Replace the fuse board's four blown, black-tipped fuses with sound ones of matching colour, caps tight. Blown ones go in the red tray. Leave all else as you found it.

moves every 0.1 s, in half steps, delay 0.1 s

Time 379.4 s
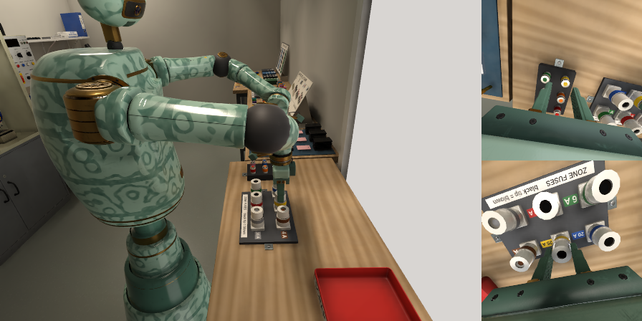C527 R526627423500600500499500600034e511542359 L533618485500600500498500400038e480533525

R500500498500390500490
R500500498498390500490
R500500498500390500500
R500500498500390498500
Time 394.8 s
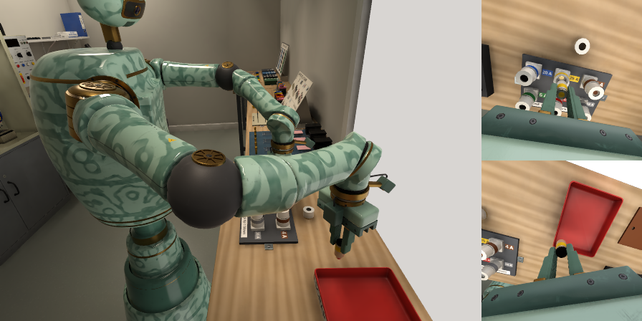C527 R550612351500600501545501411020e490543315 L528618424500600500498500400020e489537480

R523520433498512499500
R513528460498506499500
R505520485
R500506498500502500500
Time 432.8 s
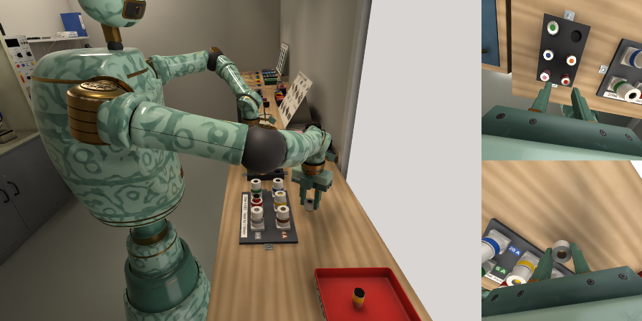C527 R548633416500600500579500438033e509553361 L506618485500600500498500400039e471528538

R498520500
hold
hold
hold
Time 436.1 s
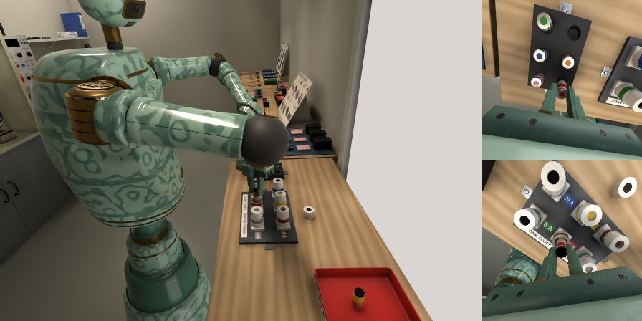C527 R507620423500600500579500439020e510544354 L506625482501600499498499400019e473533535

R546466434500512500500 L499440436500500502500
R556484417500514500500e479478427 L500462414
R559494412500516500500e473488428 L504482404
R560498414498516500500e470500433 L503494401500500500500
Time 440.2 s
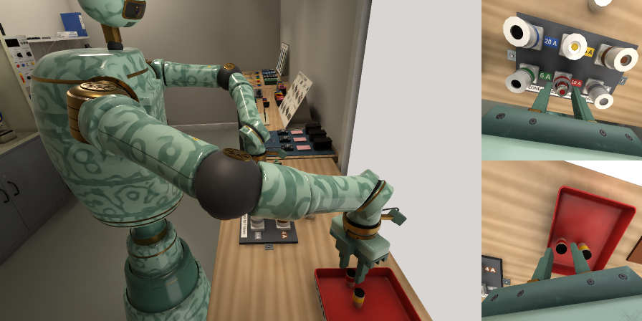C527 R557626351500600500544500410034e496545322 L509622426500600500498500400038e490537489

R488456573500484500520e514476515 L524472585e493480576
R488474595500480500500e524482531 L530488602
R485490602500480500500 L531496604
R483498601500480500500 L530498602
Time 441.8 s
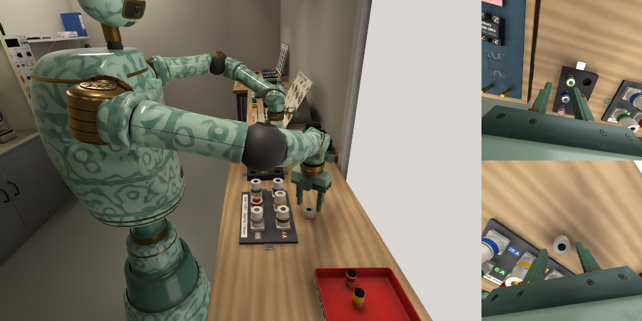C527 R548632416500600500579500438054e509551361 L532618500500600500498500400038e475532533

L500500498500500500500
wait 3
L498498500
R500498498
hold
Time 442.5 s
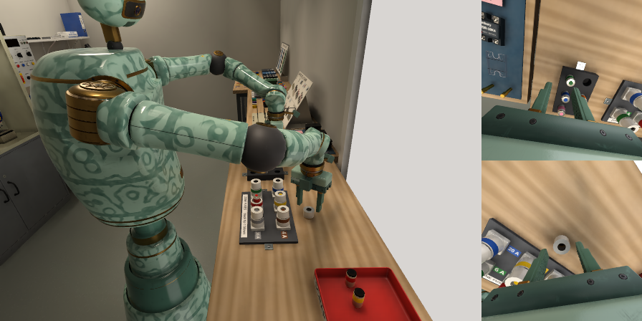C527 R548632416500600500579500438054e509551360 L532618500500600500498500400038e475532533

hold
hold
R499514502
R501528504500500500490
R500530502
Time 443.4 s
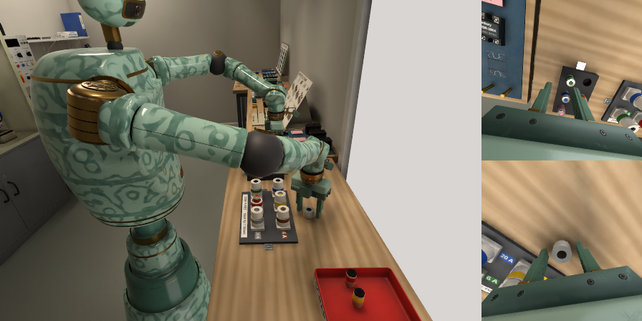C527 R548639416500600500579500438054e508555363 L532618500500600500498500400038e475532533

R500498498500500500460
R500498498500500500460
R498498500500500500490
R498500500500500500490
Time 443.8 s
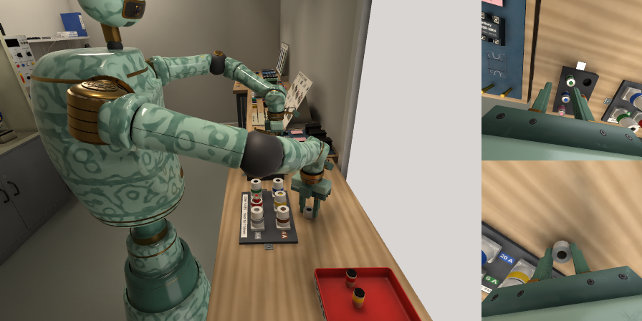C527 R548639416500600500579500438033e508555363 L532618500500600500498500400038e475532533

R500496500500500500490
R500474500
R498448500
R496426499
R488414501500498500500e509446475
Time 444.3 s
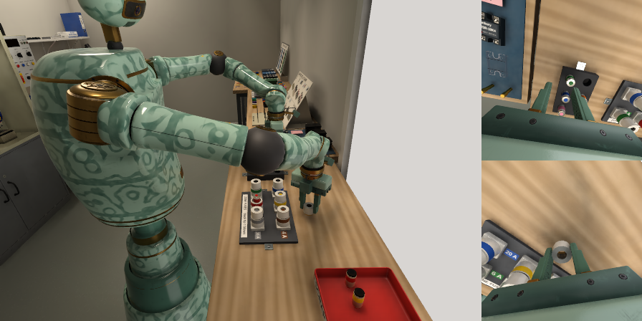C527 R548631416500600500579500438033e509550359 L532618500500600500498500400038e475532533

R466420506e506446474
R441436510500496502500e502454473
R421464513
R409486515498496500500
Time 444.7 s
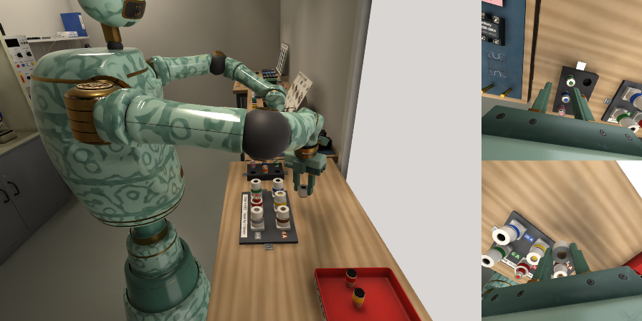C527 R541617417501600500580500440033e510541355 L532618500500600500498500400038e475532533

R405498516498494500500
R405502516500494502500
R405504516500494502500
R411508515
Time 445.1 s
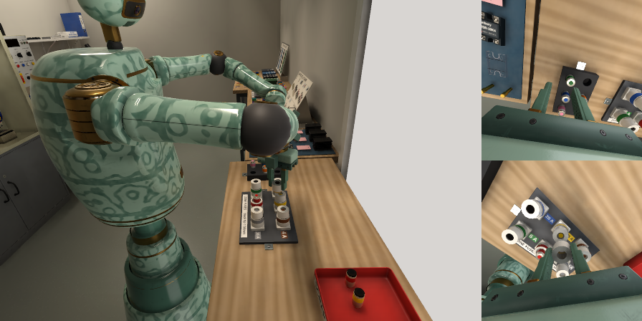C527 R521615421501600500582500443033e510539352 L532618500500600500498500400038e475532533

R435518511500498500500
R463526509
R484518504500498502500
hold
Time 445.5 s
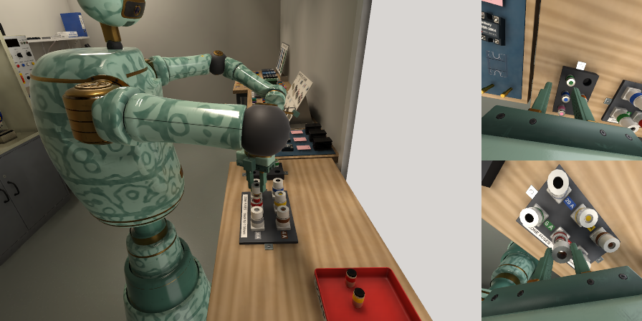C527 R507618424501600500583500445033e510541355 L532618500500600500498500400038e475532533

hold
R498500500
R500502502
R500504502
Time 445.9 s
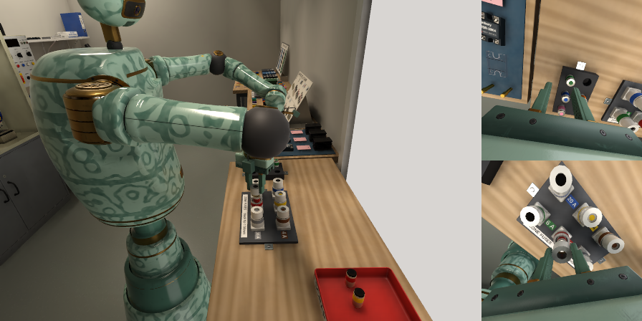C527 R506619424500600500584500445033e510542355 L532618500500600500498500400038e475532533

R500506502
R500510500
R498510499
R498510500
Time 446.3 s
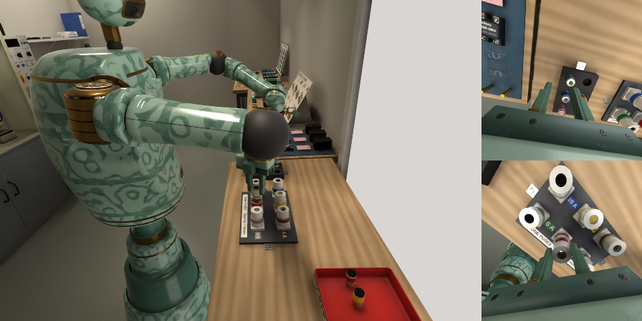C527 R506621424500600500584500445033e510543355 L532618500500600500498500400038e475532533

R500510500
R500510500
R498510500
R498510500
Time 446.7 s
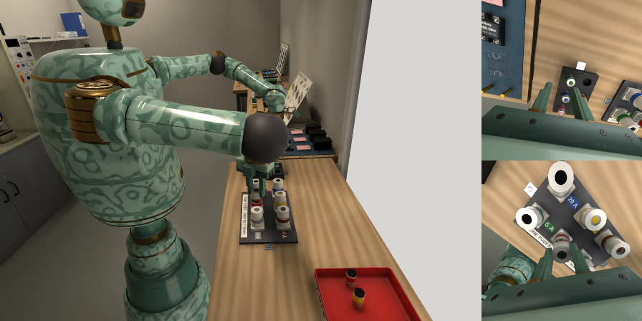C527 R506623424500600500584500445033e510545356 L532618500500600500498500400038e475532533

R500510500
R500508498500514498500
R500504498500556498500
R500504498500594500500
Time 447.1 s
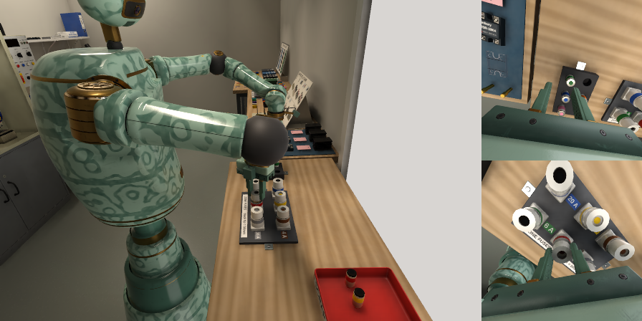C527 R506625424500600500578500437033e510545356 L532618500500600500498500400038e475532533

R500504498500608500500
R500504498500610500500
R498504499500610500500
R498504499500610500500
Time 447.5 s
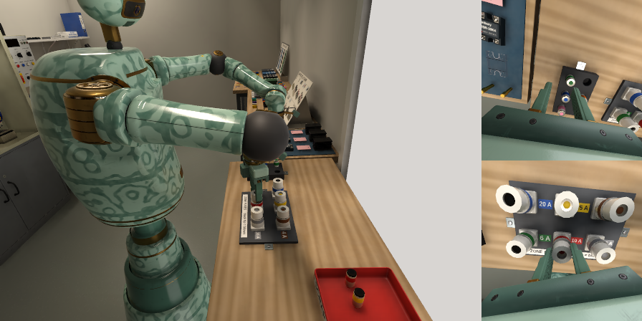C527 R507625424500600500518500402033e510544357 L532618500500600500498500400038e475532533

R498504499502610500500
R498504499502610500500e503484505
R498504499502610500500
R498504499502610500500
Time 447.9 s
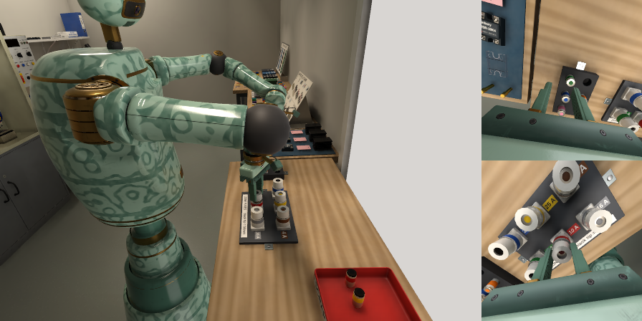C527 R506626424500600500439500420033e511541358 L532618500500600500498500400038e475532533

R498504500502610500500
R498504500501610498500
R498504500501612498500
R498504500502612500500
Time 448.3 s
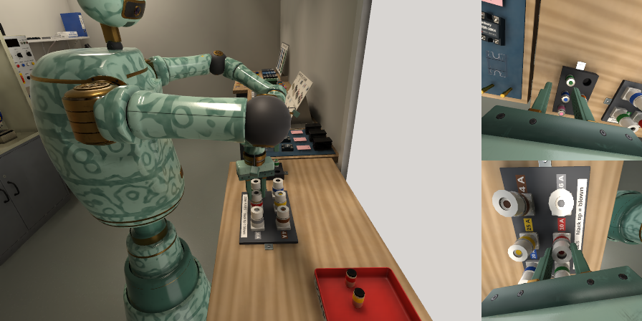C527 R506626424500600500400500502033e511537360 L532618500500600500498500400038e475532533

R498504500501610498500
R498504500501610498500
R498502500502610500500
R498502500502610500500
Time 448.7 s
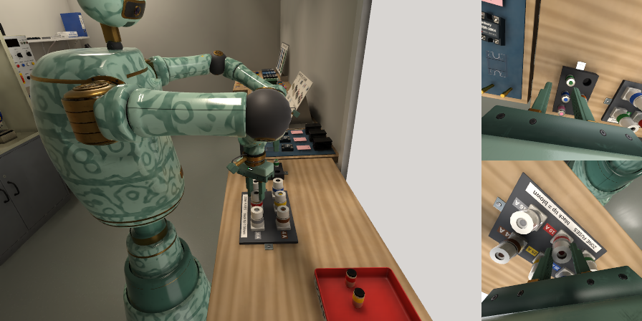C527 R506626424500600500427500569033e511535361 L532618500500600500498500400038e475532533

R498502500502610500500
R499502502502604500500
R498502500502584500500
R498502500502544500510
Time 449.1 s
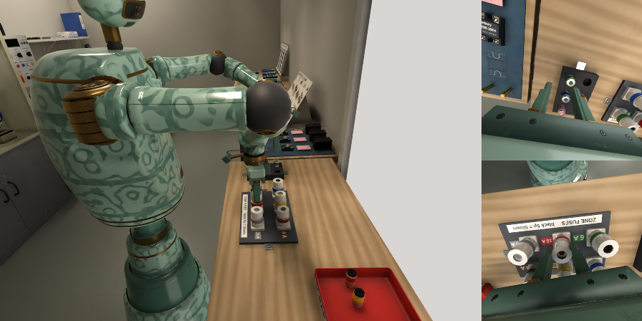C527 R506626424500600500500500600033e512533363 L532618500500600500498500400038e475532533

R500502500500472498500
R500502500500416498500
R500500500500394500500
R498498500500390500500
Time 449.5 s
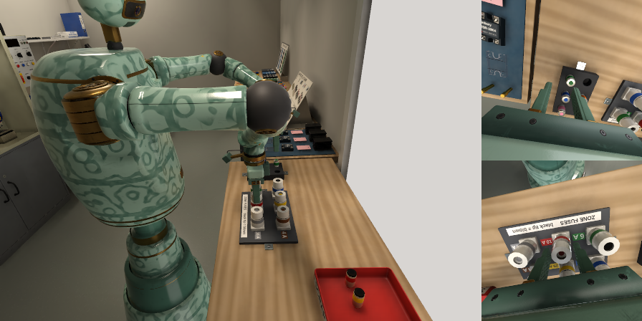C527 R506626424500600499488501599043e512533363 L532618500500600500498500400038e475532533

R498498499500392500500
R500500498500392500500
R502498500500390500500
R500498500498390500500
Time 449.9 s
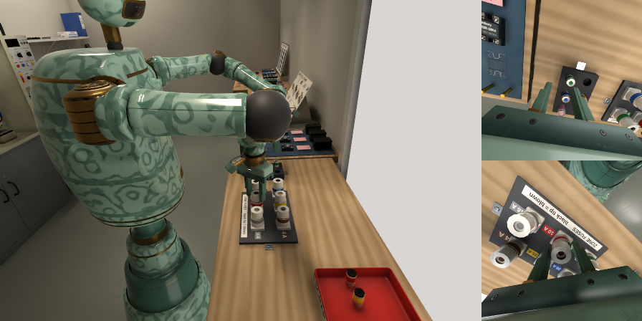C527 R506626424500600500418500557043e511537360 L532618500500600500498500400038e475532533

R498500500498392500500
R498500500500392500500
R500498500500392498500
R500500498500392498500
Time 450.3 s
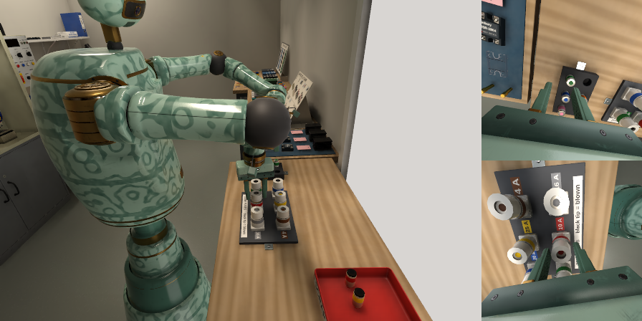C527 R506626424500600500403500477043e511540359 L532618500500600500498500400038e475532533

R500500498498390500500
R498500500498390500500
R500498500500392500500
R500498500500392500500e499504496
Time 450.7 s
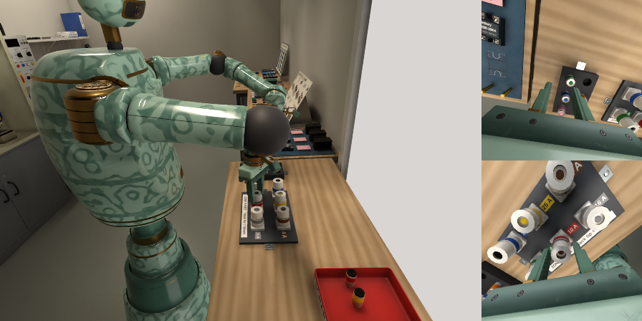C527 R506626424500600500461500408043e510543357 L532618500500600500498500400038e475532533

R498500499500390500500
R498500500500390500500
R500498500500392500500
R500498500500400500500
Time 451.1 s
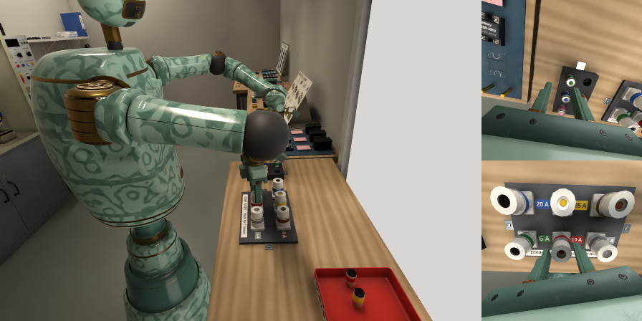C527 R506626424500600500543500410043e510545357 L532618500500600500498500400038e475532533

R500500498500420498500
R500500500500458498460
R500500500500528500460
R500500500500586500490
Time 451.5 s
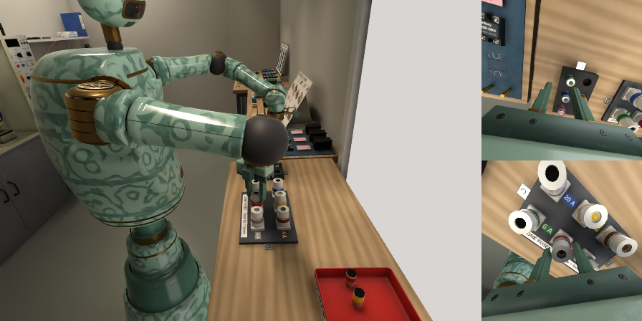C527 R506626424500600500579500439033e510546356 L532618500500600500498500400038e475532533

R500500500500606500490
R500500500502610500490
R500500500502610500500
R500500500502608500500
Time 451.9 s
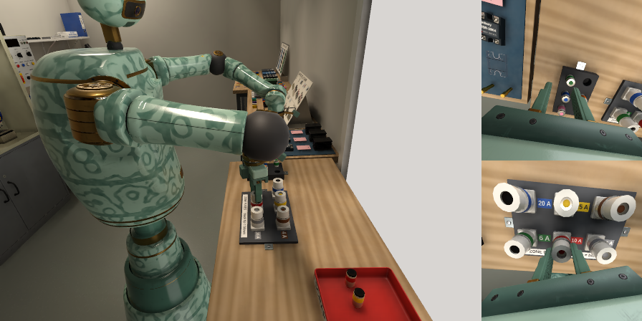C527 R506626424500600500518500402033e510544357 L532618500500600500498500400038e475532533

R500500500502608500500
R500500500502610500500
R500500498502610500500
R500500498501608498500
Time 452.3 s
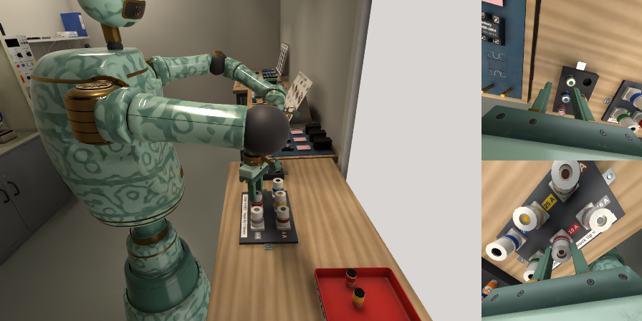C527 R506626424500600499439499421033e511542359 L532618500500600500498500400038e475532533

R500500498501608498500
R500500498503610497500
R500500498503610497500
R500500498501608498500
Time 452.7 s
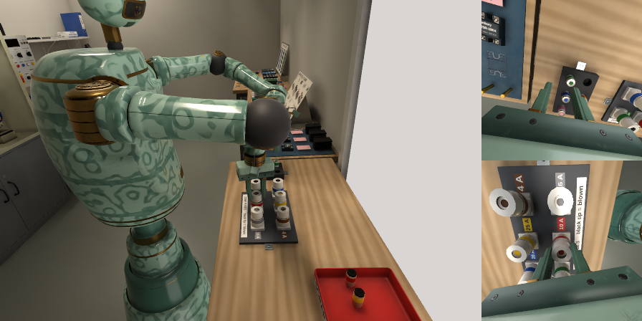C527 R506626424499600500400499493033e511539360 L532618500500600500498500400038e475532533

R498498499501608498500
R498498499501610498500
R498500499500608498500
R498500499500608500500
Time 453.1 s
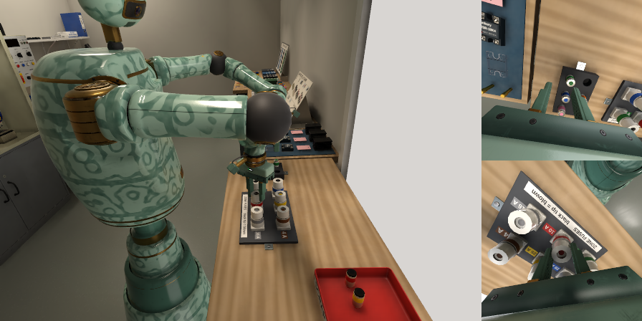C527 R506627424500600500428500569033e511537360 L532618500500600500498500400038e475532533

R498498499500610500500
R498498499500602498500
R498498499500580498500
R496498499500556500500
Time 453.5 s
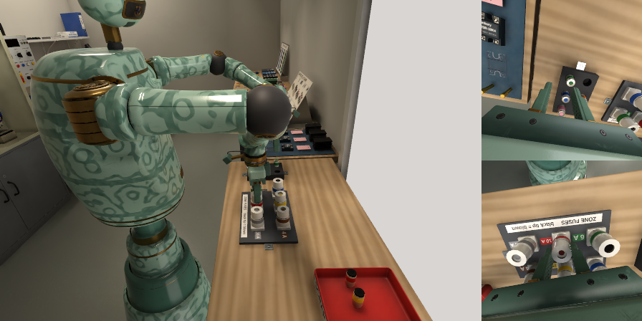C527 R506627424500600500501500600033e512534362 L532618500500600500498500400038e475532533

R496498501500528500500
hold
hold
R496498501500452500510
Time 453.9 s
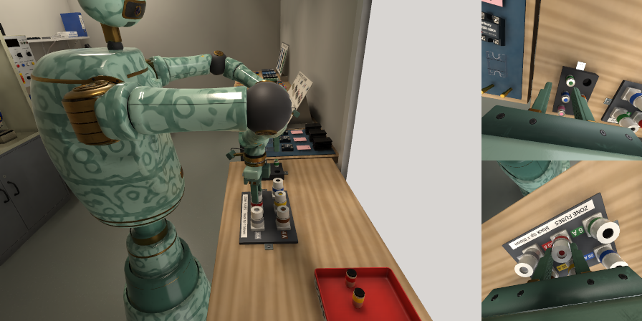C527 R506627424500600500527500596033e512533363 L532618500500600500498500400038e475532533

R496498501500406500500
R498498500500390500500e499506496
R500500498500390498500
R500500498498392499500
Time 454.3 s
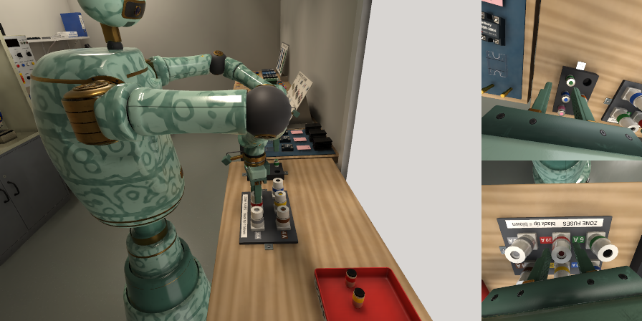C527 R506626424500600500461500592043e511535361 L532618500500600500498500400038e475532533

R500500500498392500500
R500498500500392500500
R498500499500390500500
R498500500498390500500
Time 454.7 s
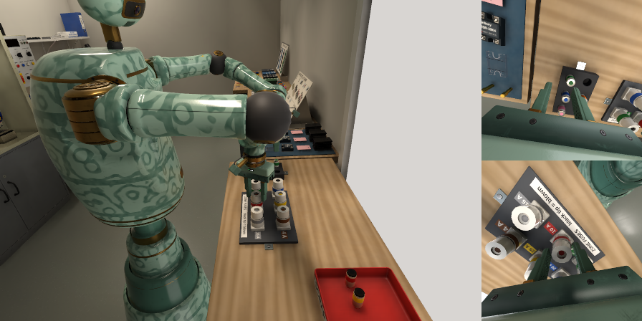C527 R506627424500600500406500533043e511538360 L532618500500600500498500400038e475532533

R500500500498392499500
R500498500500392500500
R500498500500392500500
R500500498500390500500
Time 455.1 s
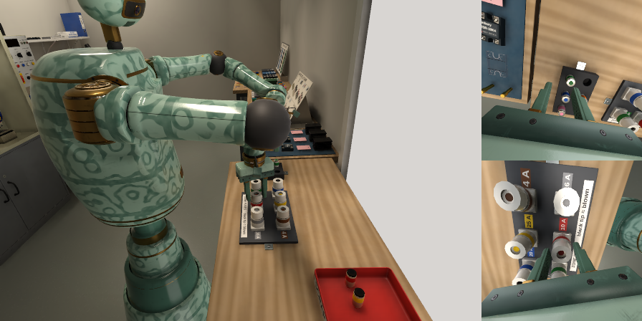C527 R506627424500600500412500452043e511541358 L532618500500600500498500400038e475532533

R498500499500390500500
R498500500500392500500
R500498500500392498500
R500500500500392498500
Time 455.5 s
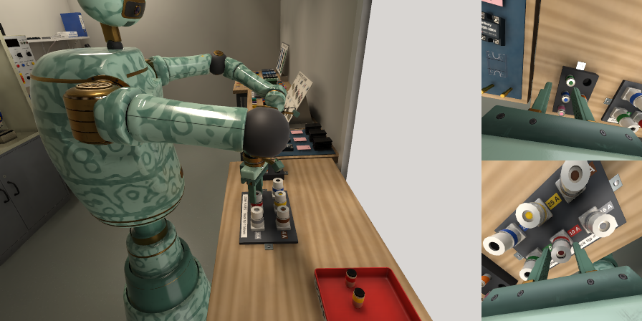C527 R506627424500600500467500406043e510543357 L532618500500600500498500400038e475532533

R498500500498390500500
R500498500498390500500e500504500
R500500498500396500500
R498500499500416500500
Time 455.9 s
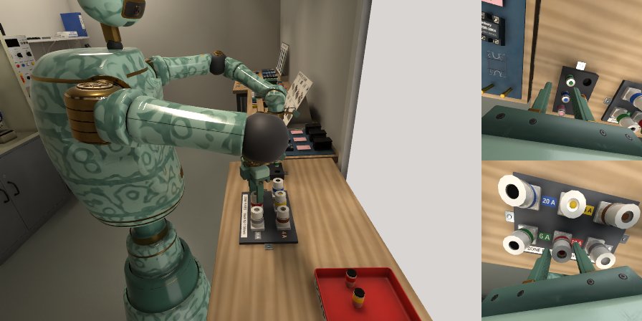C527 R506627424500600500548500412043e510545357 L532618500500600500498500400038e475532533

R498498500500446500460
R500498500500512500460
R500500500500578500460
R500500500500606500490
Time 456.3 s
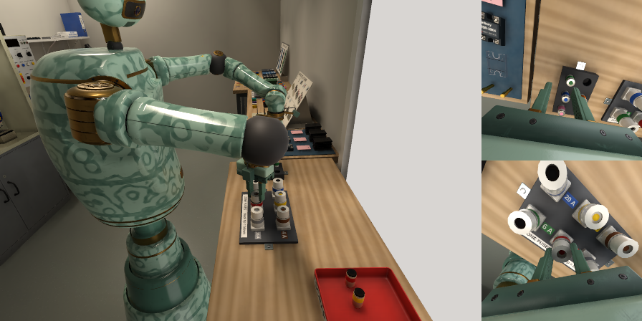C527 R506627424500600500574500433033e510546356 L532618500500600500498500400038e475532533

R500500500502608500490
R500500500502608500490
R500500500500610500500
R500500500500610500500
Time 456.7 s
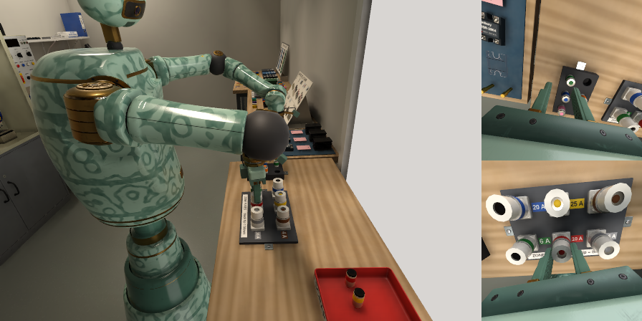C527 R506627424500600500491500400033e510543358 L532618500500600500498500400038e475532533

R500500498502608500500
R500500498502608500500
R500500498502608500500
R500500498502608500500
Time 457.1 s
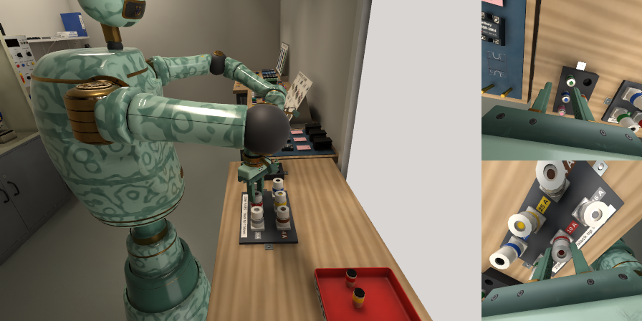C527 R506627424500600500427500432033e511541358 L532618500500600500498500400038e475532533

R500500498502608500500
R500500498502610500500
R500500498501610498500
R498500499501608498500
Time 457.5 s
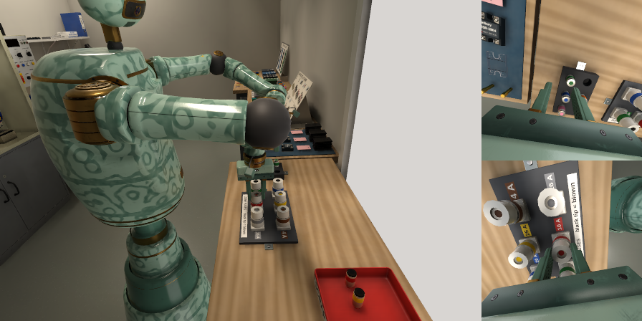C527 R506627424500600500402500519033e511539360 L532618500500600500498500400038e475532533

R498500499501608498500
R498500499501608498500
R498500499500608500500
R498500499500608500500
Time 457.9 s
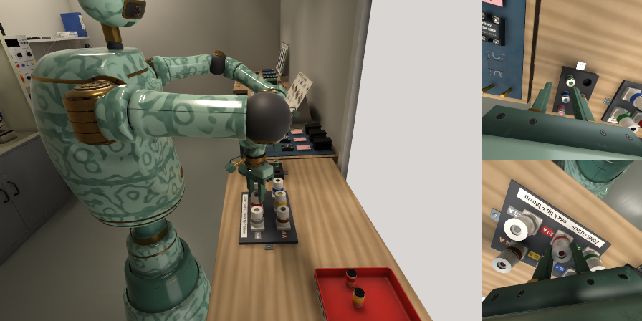C527 R506627424500600500439500579033e511537361 L532618500500600500498500400038e475532533

R498500499500608500500
R498500499500610500500
R498500500502602500500
R500500500502566500490
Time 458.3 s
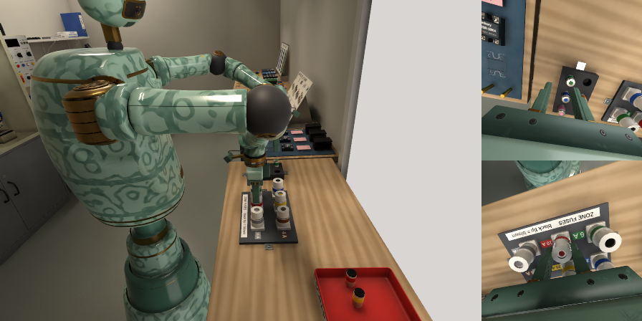C527 R506627424500600500517500599034e512534362 L532618500500600500498500400038e475532533

R500500500500526500490
R500500500500506500490
hold
hold
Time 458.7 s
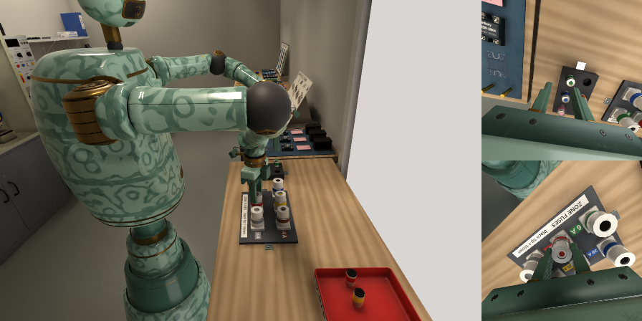C527 R506627424500600500544500590034e512533363 L532618500500600500498500400038e475532533

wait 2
R498500500500520500500
R498500500500542500500
R500498500502548500500
R500498500502546500500
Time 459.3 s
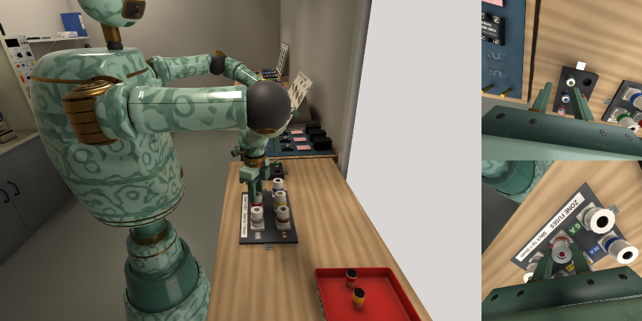C527 R506627424500600500557500582034e512533364 L532618500500600500498500400038e475532533

R498498500500532500500
hold
hold
R500498500502502500518
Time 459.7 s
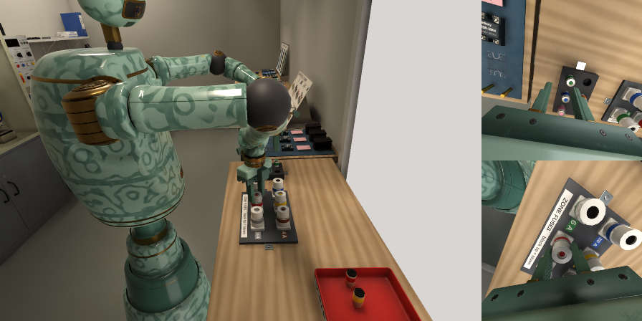C527 R506627424500600500573500568034e512532364 L532618500500600500498500400038e475532533

R500492500
R499470502500500500500
R498452509500494500500
R499458523500482500500
